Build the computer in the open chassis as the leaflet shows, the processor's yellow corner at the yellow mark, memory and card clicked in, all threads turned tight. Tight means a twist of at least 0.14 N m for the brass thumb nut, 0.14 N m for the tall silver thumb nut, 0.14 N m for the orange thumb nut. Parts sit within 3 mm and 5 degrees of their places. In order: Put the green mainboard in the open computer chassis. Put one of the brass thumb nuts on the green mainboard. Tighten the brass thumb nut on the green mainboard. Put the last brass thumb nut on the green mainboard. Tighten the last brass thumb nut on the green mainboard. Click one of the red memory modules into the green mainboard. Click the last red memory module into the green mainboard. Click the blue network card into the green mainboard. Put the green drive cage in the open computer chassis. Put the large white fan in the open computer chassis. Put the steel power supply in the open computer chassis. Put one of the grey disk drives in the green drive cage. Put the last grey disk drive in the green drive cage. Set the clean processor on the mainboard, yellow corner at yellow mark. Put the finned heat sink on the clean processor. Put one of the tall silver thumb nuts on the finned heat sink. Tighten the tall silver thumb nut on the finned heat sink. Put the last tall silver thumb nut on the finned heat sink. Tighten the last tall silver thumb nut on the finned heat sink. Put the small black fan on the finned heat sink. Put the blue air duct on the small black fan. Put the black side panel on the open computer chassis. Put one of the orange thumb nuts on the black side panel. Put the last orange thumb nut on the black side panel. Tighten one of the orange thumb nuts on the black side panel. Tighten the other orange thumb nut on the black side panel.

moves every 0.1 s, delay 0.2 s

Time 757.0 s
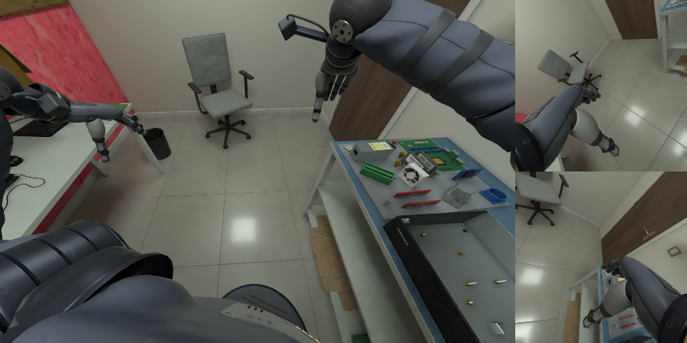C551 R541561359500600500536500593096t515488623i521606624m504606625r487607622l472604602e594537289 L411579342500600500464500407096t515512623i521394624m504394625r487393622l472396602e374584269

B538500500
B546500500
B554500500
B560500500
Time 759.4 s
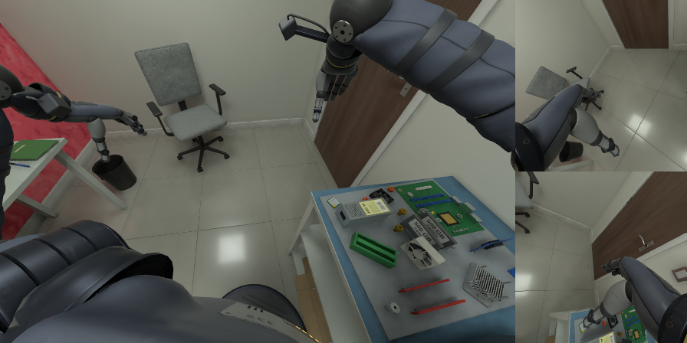C551 R541561358500600500536500593096t515488623i521606624m504606625r487607622l472604602e594537288 L411579342500600500464500407096t515512623i521394624m504394625r487393622l472396602e374584268

R501500500 B500500453
B500500448
L501499500 B500500444
R501500499 B500500440
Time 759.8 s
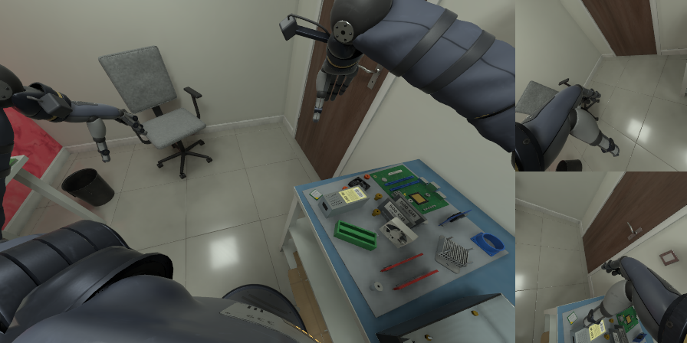C551 R541561358500600500536500593096t515488623i521606624m504606625r487607622l472604602e594537288 L411579342500600500464500407096t515512623i521394624m504394625r487393622l472396602e374584268

B500500436
L501500500 B500500432
B500500429
B500500426
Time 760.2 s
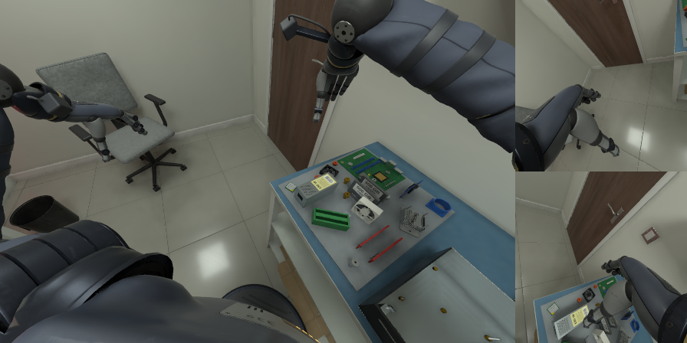C551 R541561358500600500536500593096t515488623i521606624m504606625r487607622l472604602e594537288 L411579342500600500464500407096t515512623i521394624m504394625r487393622l472396602e374584269

R501499499 B500500423
B500500421
B500500419
B500500417
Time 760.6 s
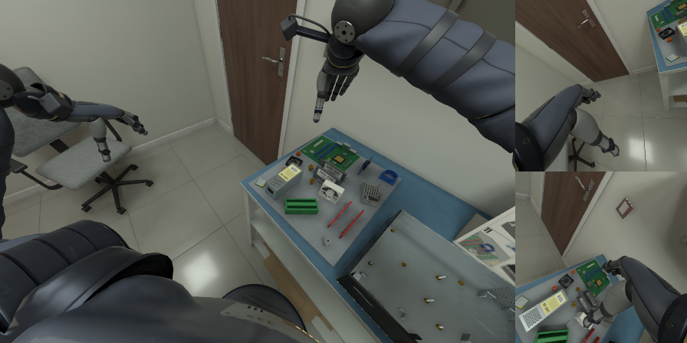C551 R542561358500600500536500593096t515488623i521606624m504606625r487607622l472604602e594537288 L411579342500600500464500407096t515512623i521394624m504394625r487393622l472396602e374584269

B500500416
B500500415
B500500414
B500500413
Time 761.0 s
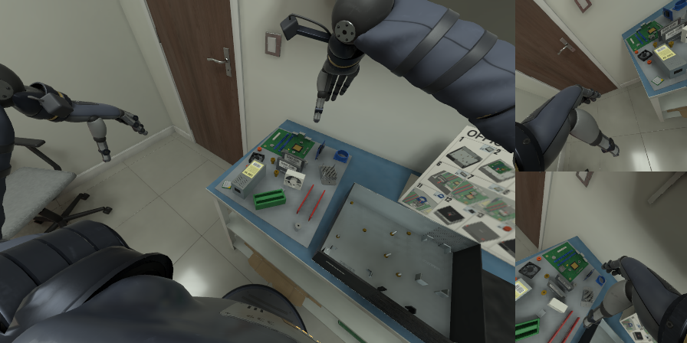C551 R542561358500600500536500593096t515488623i521606624m504606625r487607622l472604602e594537288 L411579342500600500464500407096t515512623i521394624m504394625r487393622l472396602e374584269

B500500413
B500500414
B500500415
B500500416
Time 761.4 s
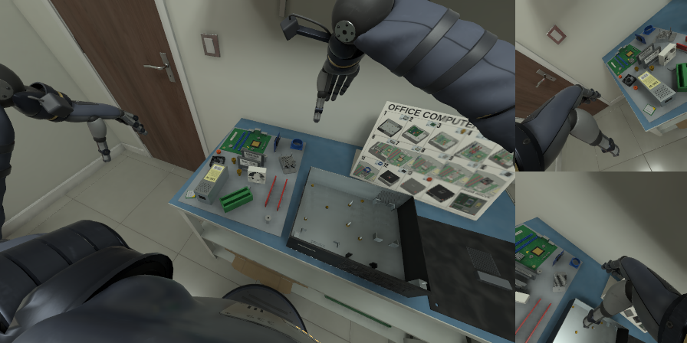C551 R542561358500600500536500593096t515488623i521606624m504606625r487607622l472604602e594537288 L411579342500600500464500407096t515512623i521394624m504394625r487393622l472396602e374584269

B500500417
B500500419
B500500422
B500500424
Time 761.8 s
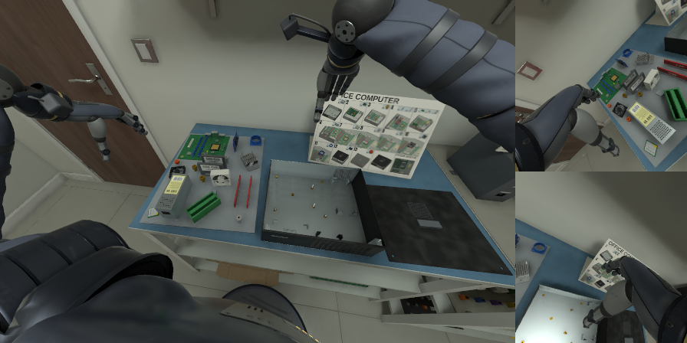C551 R542561358500600500536500593096t515488623i521606624m504606625r487607622l472604602e594537288 L411579342500600500464500407096t515512623i521394624m504394625r487393622l472396602e374584269

B500500427
B500500430
R500500500 B500500434
B500500437
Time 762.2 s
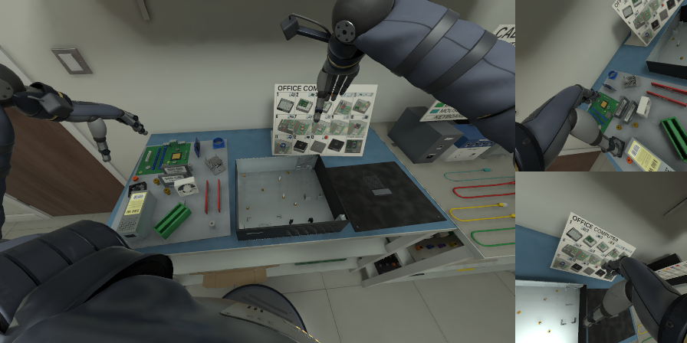C551 R542561358500600500536500593096t515488623i521606624m504606625r487607622l472604602e594537288 L411579342500600500464500407096t515512623i521394624m504394625r487393622l472396602e374584269

B500500441
B500500446
B500500451
L499500499 B500500455
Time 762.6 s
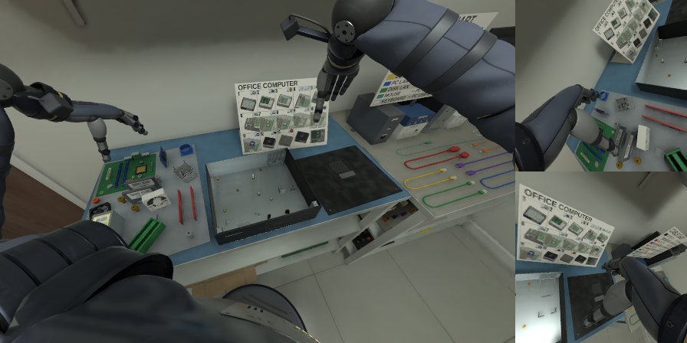C551 R542561358500600500536500593096t515488623i521606624m504606625r487607622l472604602e594537288 L411579342500600500464500407096t515512623i521394624m504394625r487393622l472396602e374584269

R499500500 B500500459
B500500465
B500500470
B500500475
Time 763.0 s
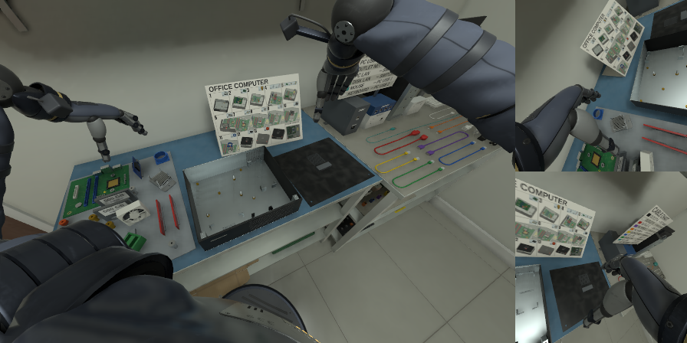C551 R541561358500600500536500593096t515488623i521606624m504606625r487607622l472604602e594537288 L411579342500600500464500407096t515512623i521394624m504394625r487393622l472396602e374584268

R499499500 B500500480
B500500486
R499500500 L499500499 B500500492
R499500500
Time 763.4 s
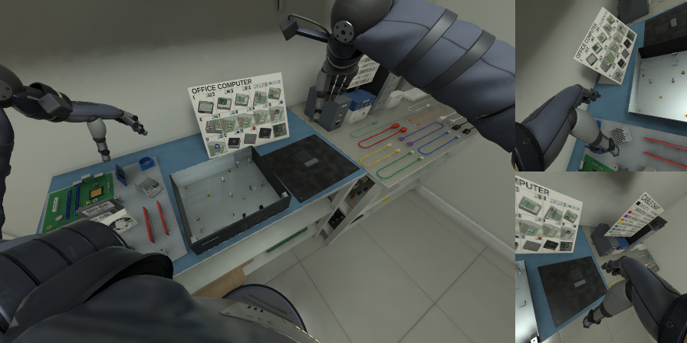C551 R541561359500600500536500593096t515488623i521606624m504606625r487607622l472604602e594537288 L411579342500600500464500407096t515512623i521394624m504394625r487393622l472396602e374584268

hold
hold
hold
hold
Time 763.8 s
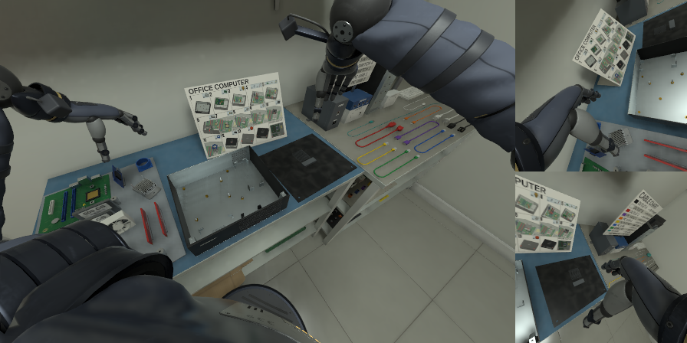C551 R541561359500600500536500593096t515488623i521606624m504606625r487607622l472604602e594537288 L411579341500600500464500407096t515512623i521394624m504394625r487393622l472396602e374585268

R500498500 L500498500
R500493500e500494500 L500493500e500493500
R500487500e500487500 L500487500e500487499
R500482499e501481500 L500481499e500481500
R501477499e500478500 L501477499e500478501
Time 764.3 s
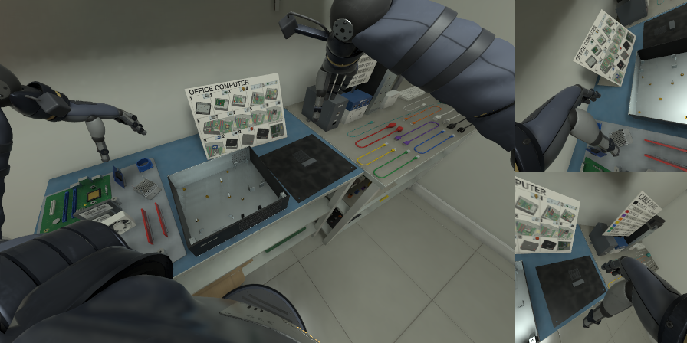C551 R541560359500600500536500593096t515488623i521606624m504606625r487607622l472604602e593537288 L411579341500600500464500407096t515512623i521394624m504394625r487393622l472396602e374584268

R501472500e499475500 L501472500e499475503
R500474500e499476500 L500475500e499476502
R500479500e500479500 L500478500e500479501
R500480500e500480500 L500480500e500480500
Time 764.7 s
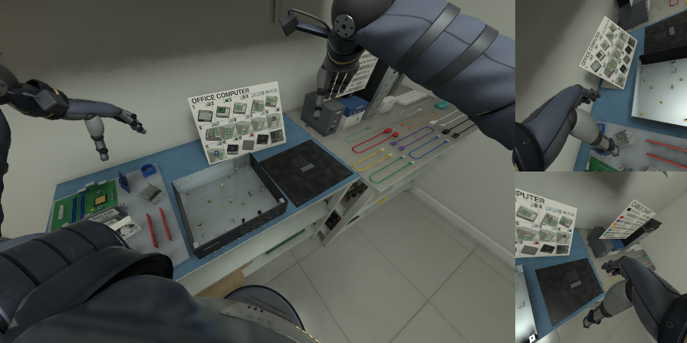C551 R541559359500600500536500593096t515488623i521606624m504606625r487607622l472604602e593535288 L411577341500600500464500407096t515512623i521394624m504394625r487393622l472396602e374583269

R500481500e500481500 L500481500e500481499
R501481499e501481500 L501481500e500481500
R501480499e501480500 L501480500e500480500
R501480500e500479500 L500479500e500479500
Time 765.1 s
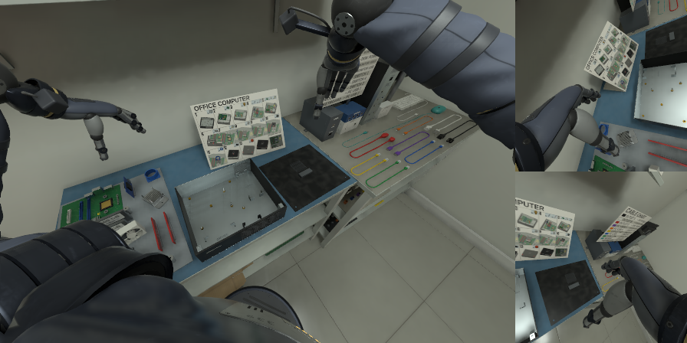C551 R541559359500600500536500593096t515488623i521606624m504606625r487607622l472604602e593536288 L411577342500600500464500407096t515512623i521394624m504394625r487393622l472396602e374583269

R500480500e500479500 L500479500e500479500
R499480500e500479500 L499480499e500480499
R499479500e500480500 L500480499e500480499
R500479500e500480500 L500479499e500480500
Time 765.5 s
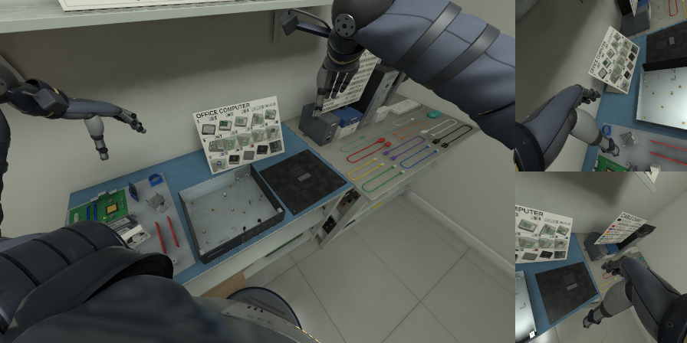C551 R541559359500600500536500593096t515488623i521606624m504606625r487607622l472604602e593536288 L411577342500600500464500407096t515512623i521394624m504394625r487393622l472396602e374583269

R500482500e501481500 L500481500e500481499
R501487500e502484500 L500487500e501484496
R501494500 L500494500
hold
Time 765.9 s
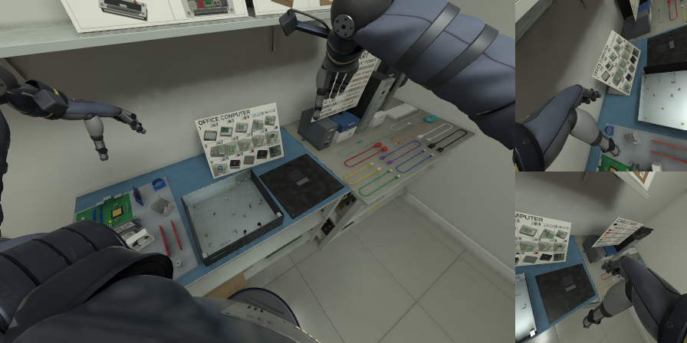C551 R541560359500600500536500593096t515488623i521606624m504606625r487607622l472604602e593536288 L411578341500600500464500407096t515512623i521394624m504394625r487393622l472396602e374584269

hold
hold
hold
R500499499
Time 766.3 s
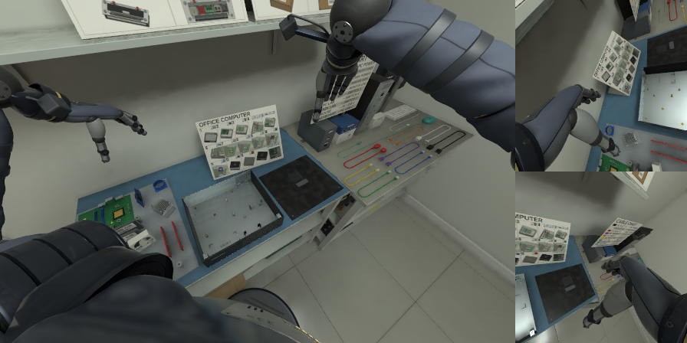C551 R541561359500600500536500593096t515488623i521606624m504606625r487607622l472604602e594537288 L411579341500600500464500407096t515512623i521394624m504394625r487393622l472396602e374584268

hold
Li501500500r500513502l500503502
Li502500500m501500500r500540494l502524507
Li502500500m502500500r502561468l506556494
Lr503551450l507561465
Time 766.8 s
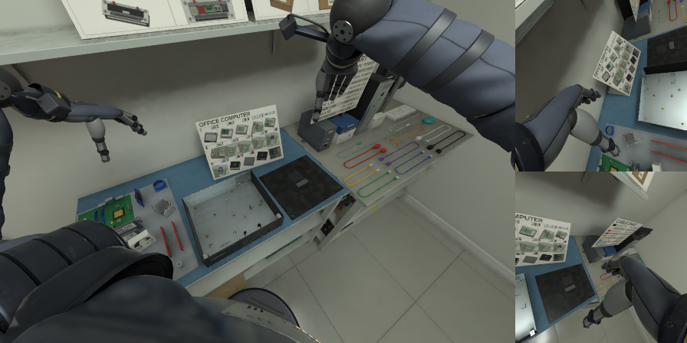C551 R541561359500600500536500593096t515488623i521606624m504606625r487607622l472604602e593537288 L411579341500600500464500407096t515512623i522394624m504394625r487401623l472398603e374584268

Lr502524453l504538454
Lr501504474l501509465
Ll500500488
Lr500500498l501500498
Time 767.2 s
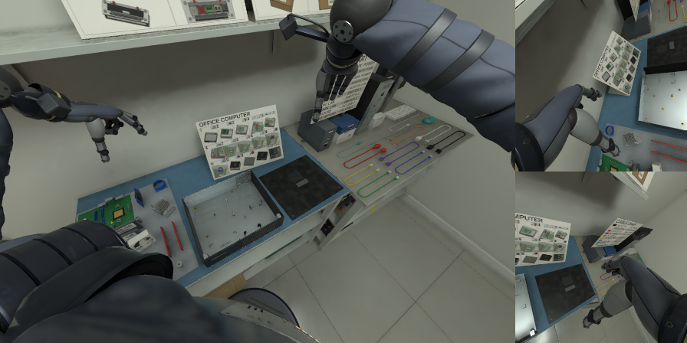C551 R541561359500600500536500593096t515488623i521606624m504606625r487607622l472604602e594537288 L411579341500600500464500407096t515512623i523394624m506394625r490460571l478463569e374584268

Ll501500498e498496496
Ll500499497e496490492
Ll500499497e494487490
Le494487490
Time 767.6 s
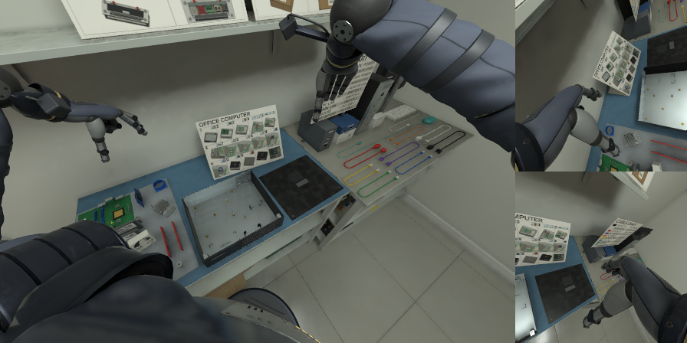C551 R541561359500600500536500593096t515488623i521606624m504606625r487607622l472604602e594537288 L411579341500600500464500407096t515512623i523394624m506394625r490460566l479462561e373583267

Le495487490
Le496488491
hold
hold
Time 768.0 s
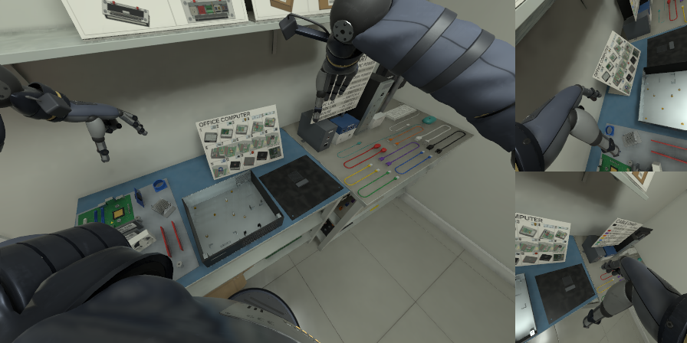C551 R541561359500600500536500593096t515488623i521606624m504606625r487607622l472604602e594537288 L411579341500600500464500407096t515512623i523394624m506394625r490460566l478461559e371577263

hold
R506501500 L496505499500498500500t500492501i501511501m500508500e502508498
R514502500 L491511497500496500500t500488501i501515501m500512500e504516493
R525504499 L484519494501493500500t500488501i500513500m500512500e507521485
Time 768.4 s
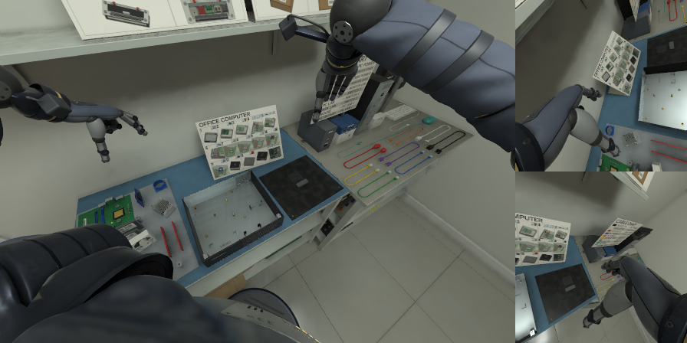C551 R541561359500600500536500593096t515488623i521606624m504606625r487607622l472604602e594537288 L410579341500600500464500407096t515512623i523395624m506394625r490460566l478461559e371578262

R535505498 L478527492501490500500t500488500i500511500m500512500e508522474
R544508496 L472535490501488500500t500487500i500512500m500512500e510522465
R550509494 L467539489501486500500t500487500i500513500m500512500e513523463
R552509492 L465541488501485500500t500488500i500512500m500512500e516523463
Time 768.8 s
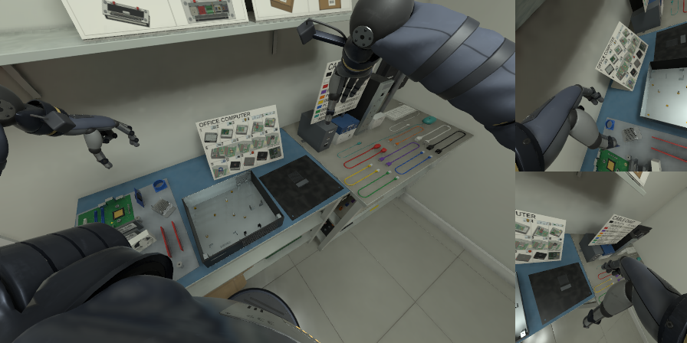C551 R553563358500600500536500593096t515488623i521606624m504606625r487607622l472604602e604540282 L402589339500600501476501403070t515496624i524413625m506410625r490460566l478461559e375587251

R552510489 L465541489501485500500t500489500i500505500m500512500
R551510486 L465541489501486500500i500504500m500505500
R550511483 L466541489501486501500t500498500m500504500
R548511480 L466541489501485501500t500501500i500501500
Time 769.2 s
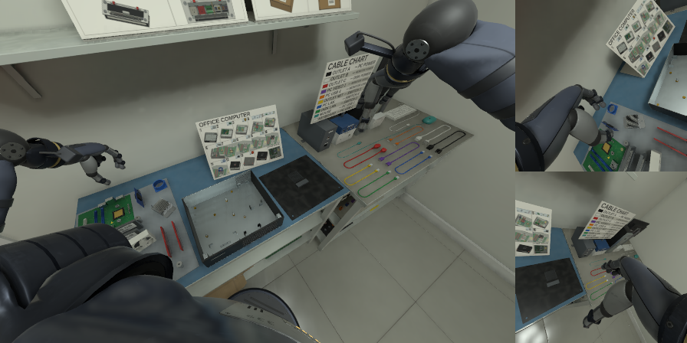C551 R576567355500600500536500593096t515488623i521606624m504606625r487607622l472604602e618545270 L387607334501600502497502400041t515481624i524426625m506425625r490460566l478461559e382596237

R547511477 L465541489502485501500t500493499i499505500m500506499r500500498l501500499
R545511473 L465542489502485501500t500498500i500501500m500501500r500500499l501500500
R543511471 L465542489501485500500t500492499i500504499m500504499r500500499l500500499
R540512467 L465541489501485500500t500502500i500498500m500498500r500500501l500500501
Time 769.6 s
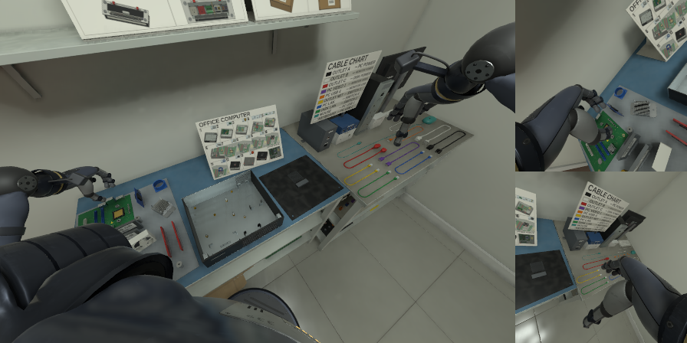C551 R597572345500600500536500593096t515488623i521606624m504606625r487607622l472604602e629549254 L372625329500600504519504402033t515477624i523429625m506429625r490460566l479461559e390604229

R537512465 L466541489501485501500i500498500
R534512462 L467542490501486501500
R532512459 L469542491501487501500
R527512456 L475543493501489501500
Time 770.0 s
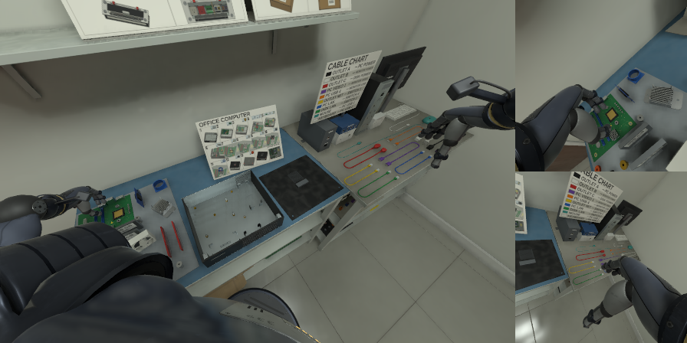C551 R614577331500600500536500593096t515488623i521606624m504606625r487607622l472604602e636553234 L357643325498600505541505409034t515477624i523428625m506428625r490460566l479461560e397610227

R523512454 L482542495501492501500
R519513452 L490536497501496501500
R516513451 L496528499500498501500
R511513450 L499518500
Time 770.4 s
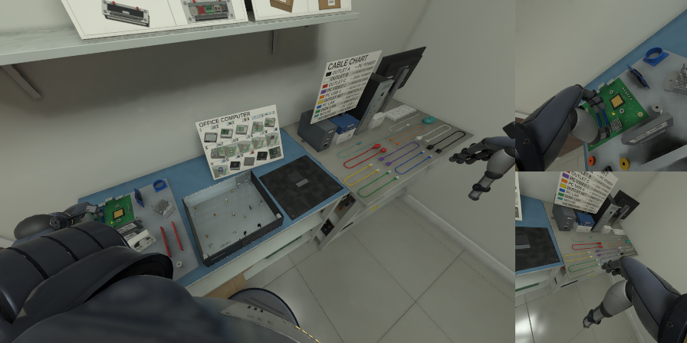C551 R625583312500600500536500593096t515488623i521606624m504606625r487607622l472604602e637555210 L347662322497600506553506415036t515478624i524428625m506428625r490460566l479461560e402616230

R506513450 L500509500
R502512455 L500503500
R499510462
R498507473
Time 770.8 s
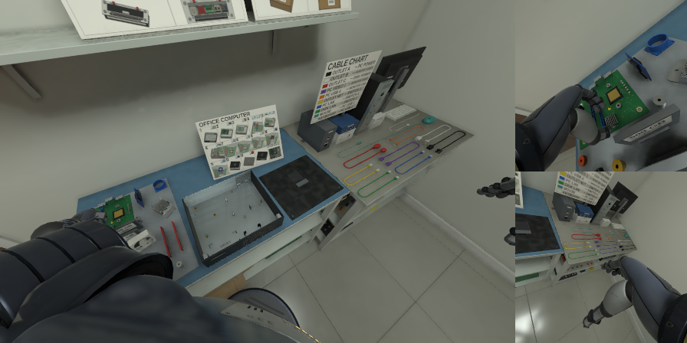C551 R629588290500600500536500593096t515488623i521606624m504606625r487607622l472604602e631553186 L347669322497600506554507416036t515478624i524428625m506428625r490460566l479461560e403617231

R498505483
hold
R500501499
R501500500
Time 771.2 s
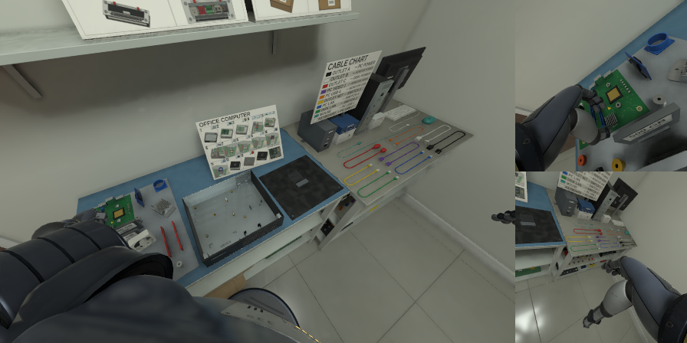C551 R629591280500600500536500593096t515488623i521606624m504606625r487607622l472604602e627551177 L347669322497600506554507416036t515478624i524428625m506428625r490460566l479461560e403617231

L500500501
hold
hold
L500502499
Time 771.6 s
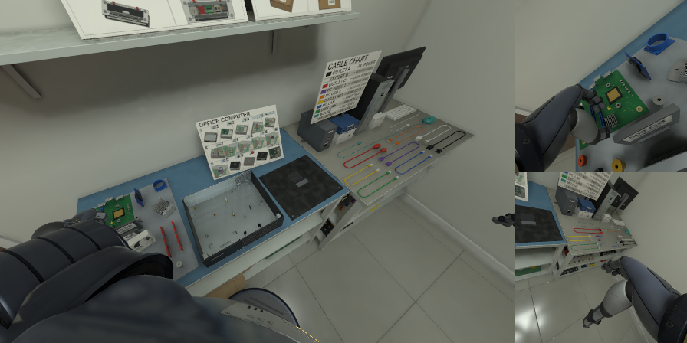C551 R629591279500600500536500593096t515488623i521606624m504606625r487607622l472604602e627551177 L347669322497600506554507416036t515478624i524428625m506428625r490460566l479461560e403617231

L500504500
L500509500
L499514501
L500517500
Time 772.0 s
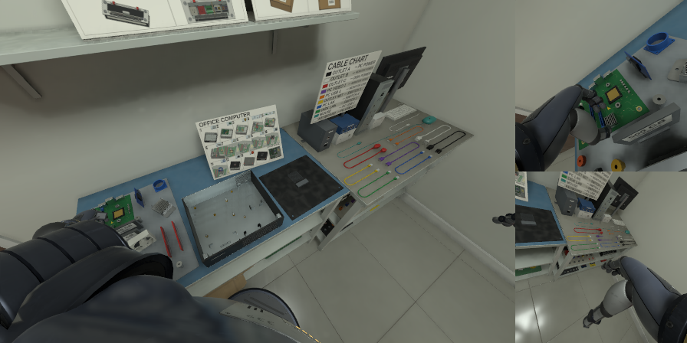C551 R629591279500600500536500593096t515488623i521606624m504606625r487607622l472604602e627551177 L347670322497600506554507416036t515478624i524428625m506428625r490460566l479461560e404618232

L500516500
L500512500
L500506500
L500503500
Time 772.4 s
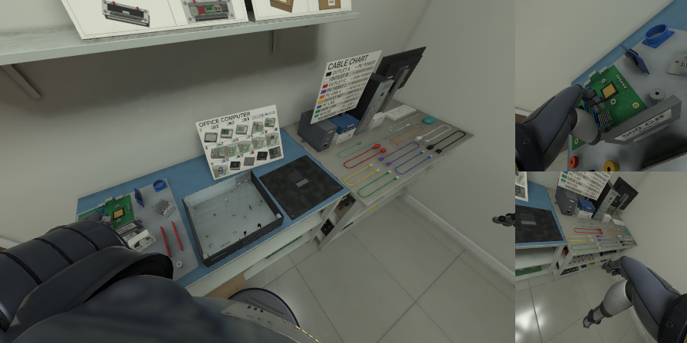C551 R629591279500600500536500593096t515488623i521606624m504606625r487607622l472604602e627551177 L347677322497600506554507416036t515478624i524428625m506428625r490460566l479461560e405619233

hold
hold
hold
hold
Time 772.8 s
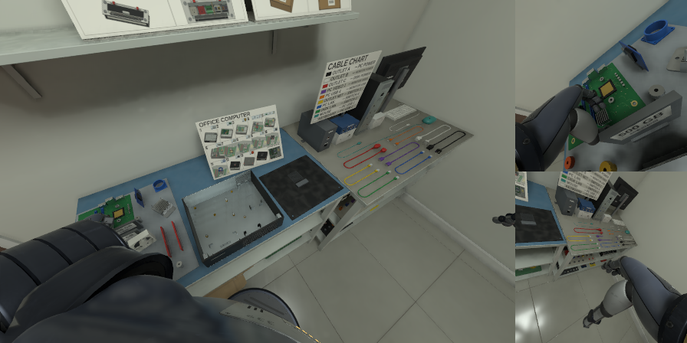C551 R629591279500600500536500593096t515488623i521606624m504606625r487607622l472604602e627551177 L347678322497600506554507416036t515478624i524428625m506428625r490460566l479461560e405619234

hold
hold
L500499501
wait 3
Lt500492500i500508500m500508500
Lt500489500i500511500m500511500
Lt500489500i500512500m500511500
Lt500498499i500501499m500500499
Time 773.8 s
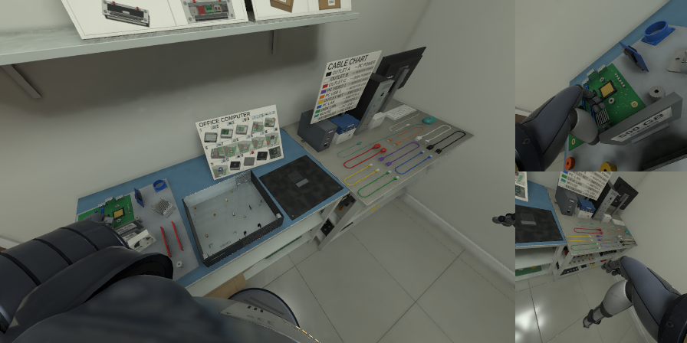C551 R629591279500600500536500593096t515488623i521606624m504606625r487607622l472604602e627551177 L347678322497600506554507416028t515475624i524432625m506432625r490460566l479461560e405619234

Lt502482494i499506497m500506496r500500498l500499498
Lt504467486i498514494m500513493r500500497l501500497
Lt505463482i497518493m499517492l501500497
Lm499517492r500500497l501499497
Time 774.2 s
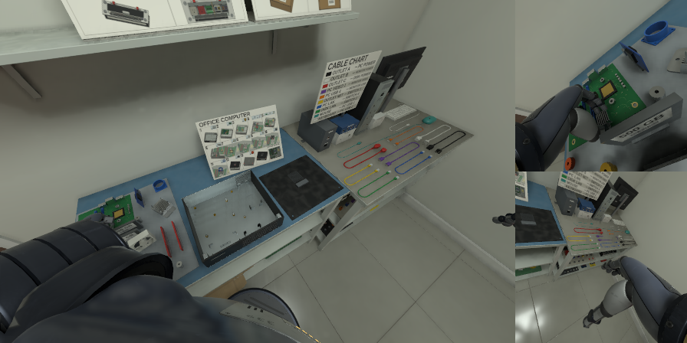C551 R629591279500600500536500593096t515488623i521606624m504606625r487607622l472604602e627551177 L347678322497600506554507416021t515471624i524435625m506434625r490460565l478461559e405619234

Lt504463482i497521492m499520491r500500497l501500497
Ll500500498
Lr500500497l500500498
hold
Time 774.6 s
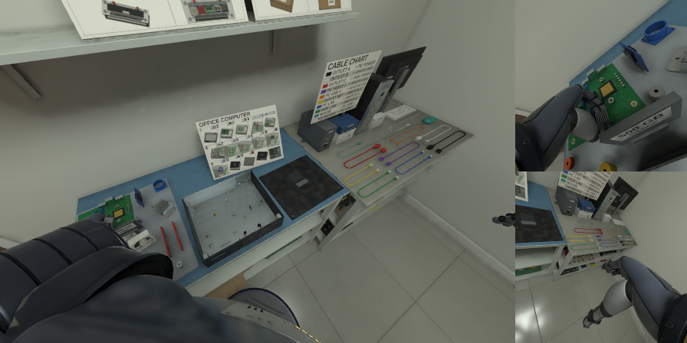C551 R629591279500600500536500593096t515488623i521606624m504606625r487607622l472604602e627551177 L347678322497600506554507416020t515469624i524435625m507435625r490460561l479460554e405619234

Lr500499497l500499498
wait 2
Lt505463482r500499498l500499499
L500498500
L500496500
L500489500r500499499l500499499
L501480500
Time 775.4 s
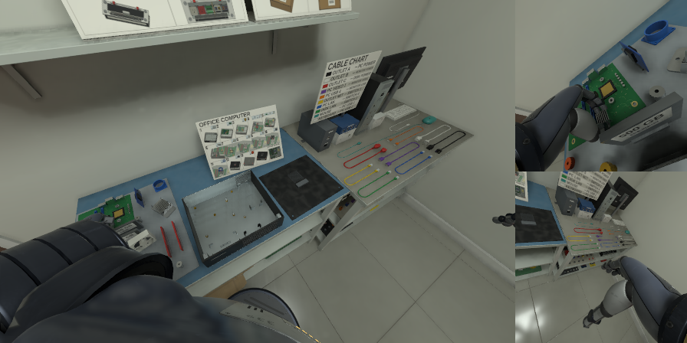C551 R629591279500600500536500593096t515488623i521606624m504606625r487607622l472604602e627551177 L347678322497600506554507416020t516469624i524435625m507435625r490459557l478459552e405619234

L502471502
L504462507501500501500
L508458515
L513460523
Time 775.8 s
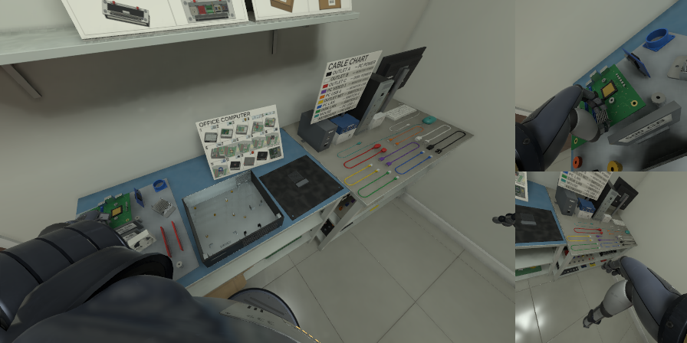C551 R629591279500600500536500593096t515488623i521606624m504606625r487607622l472604602e627551177 L347668323497600505554506416020t515469623i525434625m507434626r490458556l478458551e403617232

L518467531
L523476537501501501500
L528485540
L531491540
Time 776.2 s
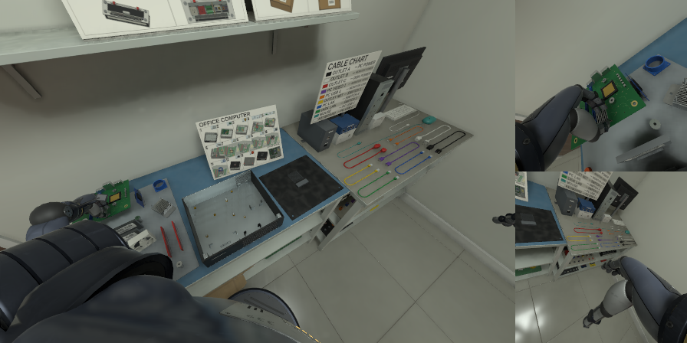C551 R629591279500600500536500593096t515488623i521606624m504606625r487607622l472604602e627551177 L353653334496600506554507416020t515469623i525434625m507434626r490458556l478458551e399617239

L535495540502500502500
L538496539t505465483m498522489r499499500
L541497536
L542496533502501501500
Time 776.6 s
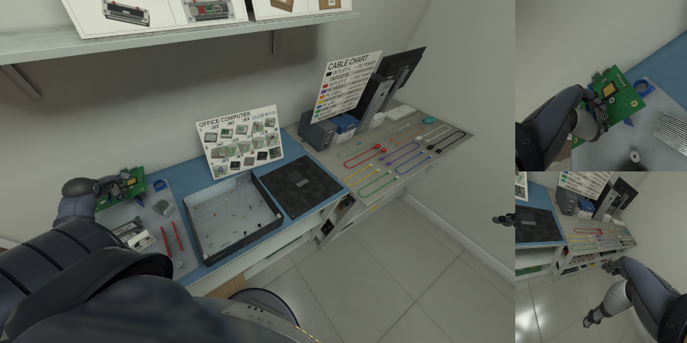C551 R629591279500600500536500593096t515488623i521606624m504606625r487607622l472604602e627551177 L367650352495600507553508416020t515469623i525434625m507434626r490458556l478458551e402621253

L545496529
L547496526501501501500
L549497523501501502500
L550497519
